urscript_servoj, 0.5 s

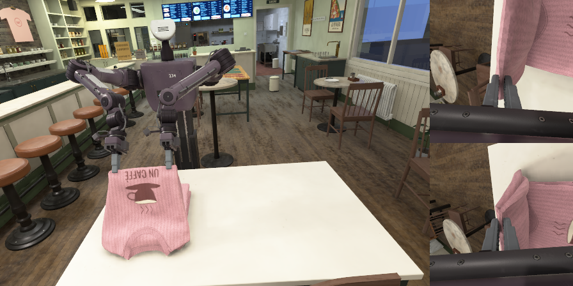R joints 113 28 -125 95 -46 -17 60, 655 -119 285, 63 5 -78, -77 -6 -63, 7. L joints 112 20 -123 94 -55 -19 -103, 639 90 285, 63 5 -78, -78 -6 -63, 8. Torso joints 831. Base. Camera 1448 344 752, -91 -8 -42, -6 100 -7
servoj([1.9641, 0.4896, -2.1754, 1.6532, -0.7945, -0.2883, 1.0530]) # right
rq_move(239) # right
servoj([1.9600, 0.3404, -2.1403, 1.6355, -0.9675, -0.3313, -1.7957]) # left
rq_move(237) # left
set_torso([0.831])
set_base([0.000, 0.000, 0.0000])

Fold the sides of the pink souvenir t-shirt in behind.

servoj([1.8824, 0.5579, -2.1705, 1.7803, -0.7634, -0.4593, 1.0546]) # right
rq_move(237) # right
servoj([1.9076, 0.3399, -2.1742, 1.7499, -0.9604, -0.4775, -1.7005]) # left
set_base([0.000, 0.000, -0.0001])
